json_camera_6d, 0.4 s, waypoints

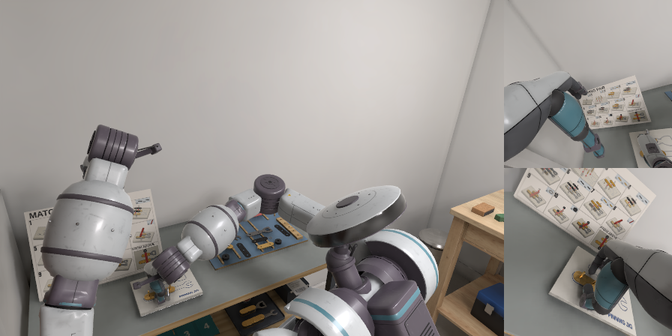R -322 424 1143, -8 88 47, -49 -44 75, 13, tips 24 34 133, 26 82 135, 9 54 90. L -381 70 895, -14 79 60, 70 51 -51, 119, tips 22 14 152, 30 -130 154, 6 -130 154. Base. Camera 884, 3 -92 -40
{"right": {"position": [-0.322, 0.424, 1.143], "rotation": [-0.868, 0.171, -0.467, -0.491, -0.442, 0.751], "gripper": 0.013, "thumb": [0.024, 0.034, 0.133], "index": [0.026, 0.082, 0.135], "middle": [0.009, 0.054, 0.090]}, "left": {"position": [-0.381, 0.070, 0.895], "rotation": [0.703, -0.342, 0.624, 0.697, 0.508, -0.506], "gripper": 0.119, "thumb": [0.022, 0.014, 0.152], "index": [0.030, -0.130, 0.154], "middle": [0.006, -0.130, 0.154]}, "base": [0.000, 0.000, 0.000]}

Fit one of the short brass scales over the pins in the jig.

{"right": {"position": [-0.319, 0.393, 1.132], "rotation": [-0.845, 0.187, -0.501, -0.528, -0.433, 0.730], "gripper": 0.013, "thumb": [0.024, 0.035, 0.133], "index": [0.025, 0.082, 0.135], "middle": [0.008, 0.055, 0.092]}, "left": {"position": [-0.381, 0.070, 0.895], "rotation": [0.703, -0.342, 0.624, 0.697, 0.508, -0.506], "gripper": 0.119, "thumb": [0.022, 0.014, 0.152], "index": [0.030, -0.130, 0.154], "middle": [0.006, -0.130, 0.154]}, "base": [0.000, 0.000, 0.000]}
